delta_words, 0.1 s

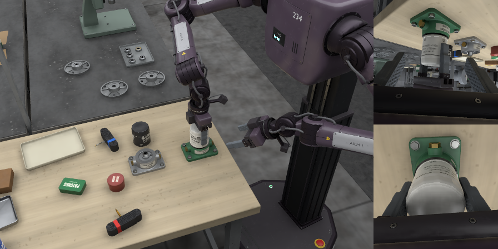R 19 981 1054, 0 100 0, 36 0 -93, 67. L 143 927 984, -71 59 39, -48 0 -88, 88. Base. Camera 1859, -2 66 75, 100 3 0

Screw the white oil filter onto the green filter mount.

R right 0 tipaway 0 open 14 L right 0 B500500500
